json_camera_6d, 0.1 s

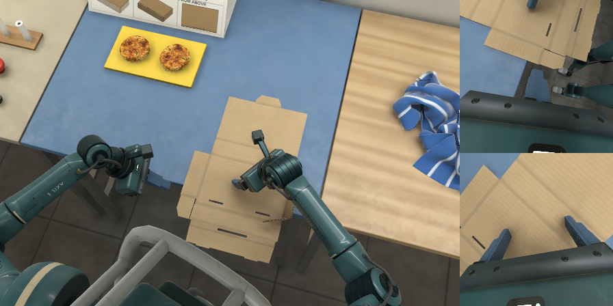R 59 43 1254, -27 2 96, 77 -59 23, 100. L -161 78 1214, 64 39 67, -13 91 -40, 0. Base. Camera 1184, -3 -40 -91
{"right": {"position": [0.059, 0.043, 1.254], "rotation": [-0.573, -0.807, -0.145, 0.772, -0.591, 0.233], "gripper": 0.100}, "left": {"position": [-0.161, 0.078, 1.214], "rotation": [0.761, -0.163, -0.629, -0.134, 0.908, -0.397], "gripper": 0.000}, "base": [0.000, 0.000, 0.000]}

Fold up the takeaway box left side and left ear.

{"right": {"position": [0.060, 0.048, 1.267], "rotation": [-0.577, -0.805, -0.139, 0.771, -0.593, 0.232], "gripper": 0.100}, "left": {"position": [-0.149, 0.093, 1.246], "rotation": [0.730, -0.145, -0.668, -0.177, 0.904, -0.389], "gripper": 0.000}, "base": [0.000, 0.000, 0.000]}
